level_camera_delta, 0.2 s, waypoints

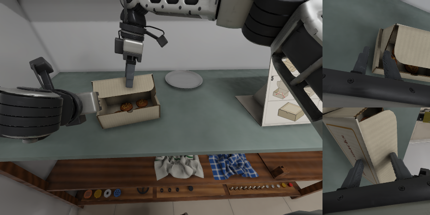R -106 202 362, -22 96 -16, 26 -10 -96, 56. L -225 240 292, -21 57 80, 97 0 25, 29. Base. Camera 366, 0 67 74, 100 0 0

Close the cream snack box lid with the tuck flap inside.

R500500500500500500499 L461490496475501486507 B500500500
